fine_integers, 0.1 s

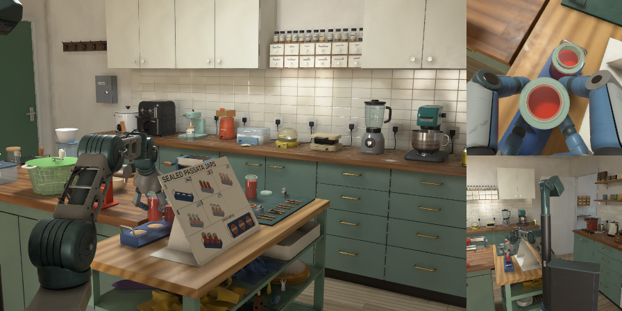R 396 725 129, 23 53 -82, 41 -82 -41, 55, tips 0 -38 156, 37 0 157, 0 37 157, -37 0 157. Base. Camera 116 -921 578, 32 93 -17, 94 -33 1
39569,72532,12915,-25543,-4685,-4637,5542,0,-3758,15599,3746,0,15655,0,3684,15674,-3673,0,15676,0,0,0

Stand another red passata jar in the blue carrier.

39527,72565,12255,-25567,-4599,-4661,4051,0,-1851,14901,644,400,14355,-200,184,13873,-274,400,13979,-15,0,-1
